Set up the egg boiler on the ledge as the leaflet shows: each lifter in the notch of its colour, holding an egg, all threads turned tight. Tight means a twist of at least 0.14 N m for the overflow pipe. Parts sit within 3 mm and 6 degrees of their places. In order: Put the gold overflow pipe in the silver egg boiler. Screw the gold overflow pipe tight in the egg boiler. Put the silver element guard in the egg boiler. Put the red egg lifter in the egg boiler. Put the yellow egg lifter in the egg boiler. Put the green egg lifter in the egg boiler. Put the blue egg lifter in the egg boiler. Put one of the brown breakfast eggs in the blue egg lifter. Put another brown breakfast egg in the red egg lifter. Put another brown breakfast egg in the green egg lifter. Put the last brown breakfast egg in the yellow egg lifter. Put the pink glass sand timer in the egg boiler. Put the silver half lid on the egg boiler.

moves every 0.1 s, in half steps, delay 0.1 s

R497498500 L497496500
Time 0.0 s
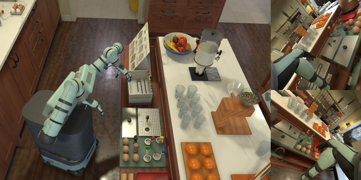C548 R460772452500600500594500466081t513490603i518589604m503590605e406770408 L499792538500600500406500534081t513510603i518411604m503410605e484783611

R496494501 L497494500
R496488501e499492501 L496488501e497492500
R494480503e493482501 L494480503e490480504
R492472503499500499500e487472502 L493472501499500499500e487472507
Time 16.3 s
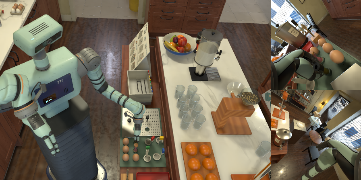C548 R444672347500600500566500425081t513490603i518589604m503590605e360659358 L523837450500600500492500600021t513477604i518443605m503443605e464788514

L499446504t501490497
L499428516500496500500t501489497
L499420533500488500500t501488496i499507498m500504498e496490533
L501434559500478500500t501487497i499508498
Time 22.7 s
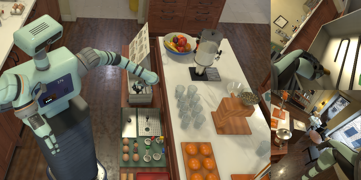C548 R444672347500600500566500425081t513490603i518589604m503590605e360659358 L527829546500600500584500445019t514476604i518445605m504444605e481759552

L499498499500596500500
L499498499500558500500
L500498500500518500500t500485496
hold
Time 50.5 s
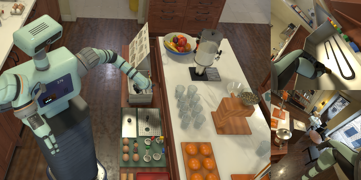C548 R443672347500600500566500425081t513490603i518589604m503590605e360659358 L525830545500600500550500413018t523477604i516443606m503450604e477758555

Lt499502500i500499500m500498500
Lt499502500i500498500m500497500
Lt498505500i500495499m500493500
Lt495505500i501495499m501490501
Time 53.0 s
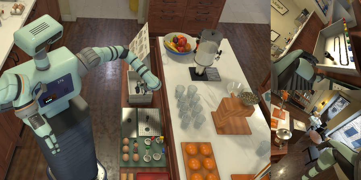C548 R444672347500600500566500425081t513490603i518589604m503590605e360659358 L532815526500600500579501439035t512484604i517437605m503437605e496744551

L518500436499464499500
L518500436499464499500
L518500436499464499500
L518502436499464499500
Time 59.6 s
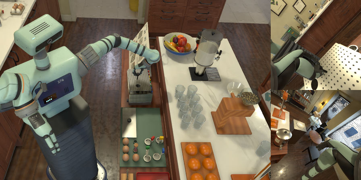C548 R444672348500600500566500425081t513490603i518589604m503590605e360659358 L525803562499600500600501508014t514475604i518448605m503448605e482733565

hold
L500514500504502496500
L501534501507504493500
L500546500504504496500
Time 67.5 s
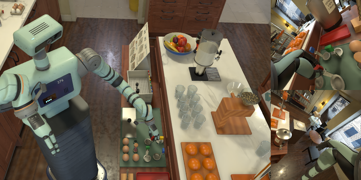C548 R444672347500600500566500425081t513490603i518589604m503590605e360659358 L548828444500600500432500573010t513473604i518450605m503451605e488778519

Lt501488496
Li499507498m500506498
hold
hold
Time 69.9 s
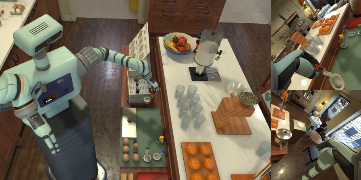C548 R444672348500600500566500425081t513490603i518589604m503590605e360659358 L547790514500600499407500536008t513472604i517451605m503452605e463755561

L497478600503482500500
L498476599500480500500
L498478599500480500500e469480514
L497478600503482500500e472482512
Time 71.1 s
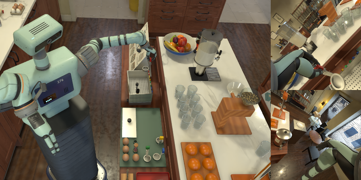C548 R443672348500600500566500425081t513490603i518589604m503590605e360659358 L546781581500600499400500495008t513472604i517451605m503452605e453746567

L500560531
L500570508
L499574499
L499572496
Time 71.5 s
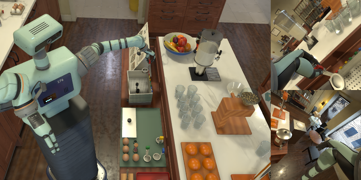C548 R444672348500600500566500425081t513490603i518589604m503590605e360659358 L546796585500600499400500492008t513472604i517451605m503452605e454753563

L499558496
L499542496e507526482
L497522497e506516489
Le501506496
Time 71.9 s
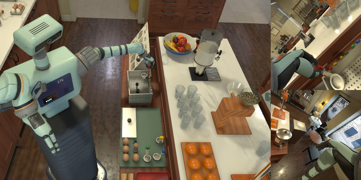C548 R444672348500600500566500425081t513490603i518589604m503590605e360659358 L547807585500600500400500492008t513472605i517451605m503452605e455759559

hold
hold
hold
hold
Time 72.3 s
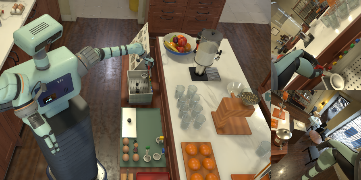C548 R444672348500600500566500425081t513490603i518589604m503590605e360659358 L546807585500600500400500492008t513472605i517451605m503452605e455759559

L500494497
hold
hold
hold
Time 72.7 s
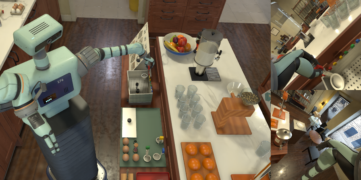C548 R444672348500600500566500425081t513490603i518589604m503590605e360659358 L547807585500600500400500492008t513472605i517451605m503452605e455759559

L504506496500506506500
L510516496501512510500t500487495i500505498
L508518497501510507500
L501520499
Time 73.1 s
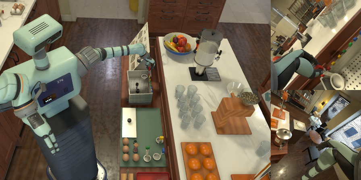C548 R444672348500600500566500425081t513490603i518589604m503590605e360659358 L548810585495600500400495498008t513472604i517451605m503451605e460758559

L500518497500502500500
L499514499
L496506499
hold
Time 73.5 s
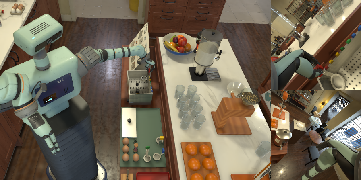C548 R444672348500600500566500425081t513490603i518589604m503590605e360659358 L548814585495600500400495499008t513472604i517450605m503451605e460760558

L499496499
hold
Lt500491497i500505498m500504498
Lt500497499i500502499m500501499
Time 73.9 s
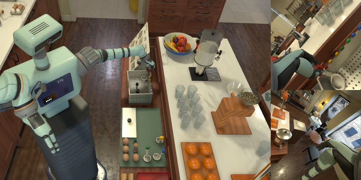C548 R444672348500600500566500425081t513490603i518589604m503590605e360659358 L548814585495600500400495499008t513472604i517450605m503451605e461760558

Lt500501500i500499500m500499500
Lt500501500i500498500m500499500
Lt500501500i500498500m500498500
Lt500502500i500497500m500497500
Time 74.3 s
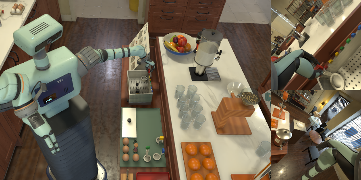C548 R444672348500600500566500425081t513490603i518589604m503590605e360659358 L548814585495600500400495499012t513474604i517449605m503450605e461760558

Lt500505500i500495500m500494500
Li500496501m500494500
Lt500503500
hold
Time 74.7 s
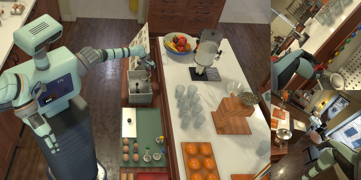C548 R444672348500600500566500425081t513490603i518589604m503590605e360659358 L548814585495600500400495499022t513478604i517444605m503444605e461760558

Li500499500
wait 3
L497472497
L494444494t500502500i500498500m500498500
L496430479500506500500
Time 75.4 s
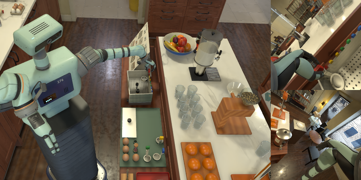C548 R444672348500600500566500425081t513490603i518589604m503590605e360659358 L548810584495600501400495499023t513479604i517443605m503443605e459758560

L498428456500514500500
L502452429500524500500
L506482405499532499500
L510498395497534500500e506518489
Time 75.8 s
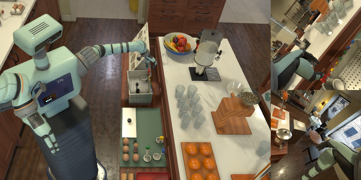C548 R443672348500600500566500425081t513490603i518589604m503590605e360659358 L548799573496600502401496512027t513480604i517441605m503441605e456755562

L512504394497534500500
L512506394499536499500
L510504392499536499500
L510504392497536500500
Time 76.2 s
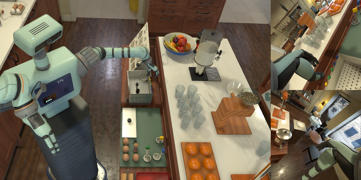C548 R444672348500600500566500425081t513490603i518589604m503590605e360659358 L551800550497600503407496538027t513480604i517441605m503441605e459758559

L510504392497536500500
L510504395497534500500e535518478
L510504395499534499500e539520474
L512504394499536499500e544516476
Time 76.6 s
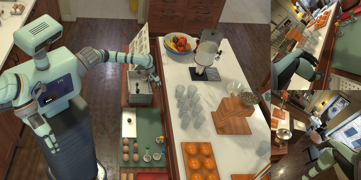C548 R444672348500600500566500425081t513490603i518589604m503590605e360659358 L553802527498600502420497561027t513480604i517441605m503441605e467762555

L510504395497534500500e548512474
L509502397497534500500e551512468
L509502397499534499500e552512464
L509504397499534499500e556512460
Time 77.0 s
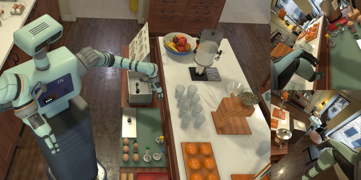C548 R444672348500600500566500425081t513490603i518589604m503590605e360659358 L556803503499600502439498580027t513480604i517441605m503441605e478764548

L509502397497534500500e558512453
L509502397497534500500e558512447
L509502397499534499500e557510442
L509504397499534499500e556508434
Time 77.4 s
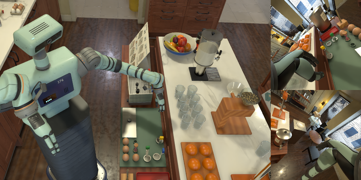C548 R444672347500600500566500425081t513490603i518589604m503590605e360659358 L558805480499600502462498593027t513480604i517441605m503441605e491767537

L510502398497534500500e555506430
L508502398497534500500e553504423
L508508401499534499500e546504419
L506524417499528499500e532506419
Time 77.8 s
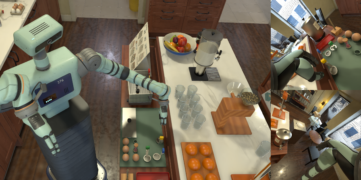C548 R444672347500600500566500425081t513490603i518589604m503590605e360659358 L561807457499600501488499599027t513480604i517441605m503441605e503768519

L504542436499522499500
L500548463499512499500
L497542486499504499500
L499522499
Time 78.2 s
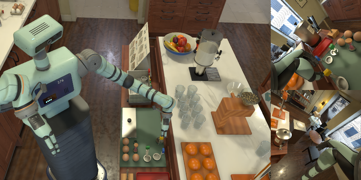C548 R444672347500600500566500425081t513490603i518589604m503590605e360659358 L562817445499600500502500600027t513480604i517441605m503441605e505770508

hold
hold
L497496500
L497500500
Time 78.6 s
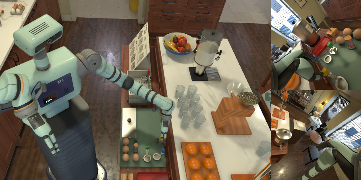C548 R444672347500600500566500425081t513490603i518589604m503590605e360659358 L562819445500600500502500600027t513480604i517441605m503441605e505770508

L497516503
L499530507
L499536504
L499532501
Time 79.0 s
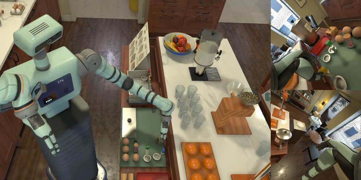C548 R444672347500600500566500425081t513490603i518589604m503590605e360659358 L562824446500600500502500600027t513480604i517441605m503441605e504771506

L499518501
hold
hold
Lt500498500i500503500m500503500
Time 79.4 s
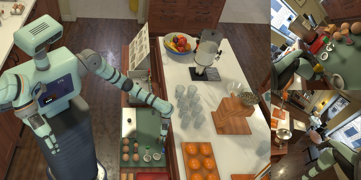C548 R444672347500600500566500425081t513490603i518589604m503590605e360659358 L562828446500600500502500600027t513480604i517441605m503441605e504771505

Lt500495500i500505500m500505500
Li500505500m500505500
Lt500496500i500505500m500506500
Lt500497500i500505500m500506500
Lt500497500i500505500m500506500
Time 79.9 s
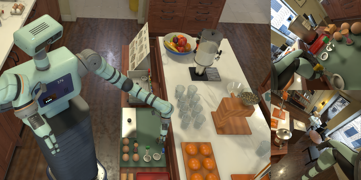C548 R444672347500600500566500425081t513490603i518589604m503590605e360659358 L562828446500600500502500600016t513475604i517447605m503448606e504771505

Lt500496500i500505500
Lt500496500m500501499
Lt500496499i500503499m501502499
Lt501491497i500506497m501504498
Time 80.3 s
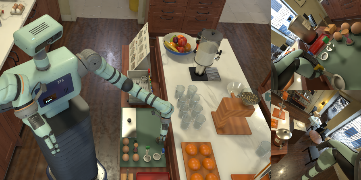C548 R444672347500600500566500425081t513490603i518589604m503590605e360659358 L562828446500600500502500600010t513474605i517451606m503451606e504771505

Lt501487495i500508496m501506497
Lm500505498
Lt501487496i499508497m500506498
hold
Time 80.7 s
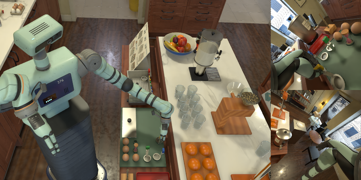C548 R444672347500600500566500425081t513490603i518589604m503590605e360659358 L562828446500600500502500600008t513473604i518452605m504452605e504771505

hold
hold
hold
L496496501
L497496503
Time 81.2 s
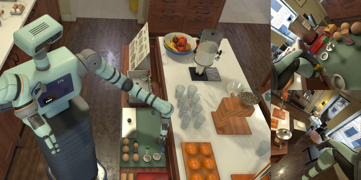C548 R444672347500600500566500425081t513490603i518589604m503590605e360659358 L562828446500600500502500600008t513473604i517452605m504452605e504771505

hold
hold
hold
L497470503
L496442507500498500500
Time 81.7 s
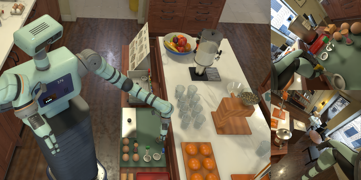C548 R444672347500600500566500425081t513490603i518589604m503590605e360659358 L562827446500600500502500600008t513473604i517452605m504452605e504771506

L495426526500490500500
L492422548500482500500
L488436572500474500500
L487454591499466501500e461494582
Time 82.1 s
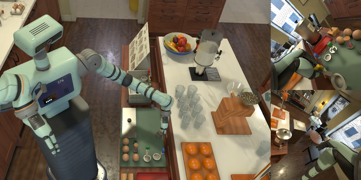C548 R444672347500600500566500425081t513490603i518589604m503590605e360659358 L562813452500600500494500600008t513473604i517452605m504452605e503769516

L488464598499462501500e454494578
L488466598500462500500e453488577
L487466596501462501500e453484571
L485468595500462503500
